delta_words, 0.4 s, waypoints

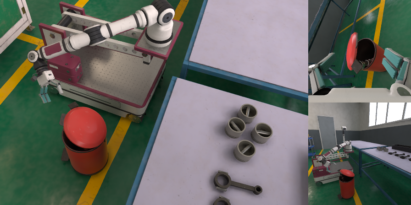R -428 1288 922, 45 48 -75, -71 70 3, 119. Camera 1807, 7 81 58, 100 -9 0

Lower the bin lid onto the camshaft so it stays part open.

done
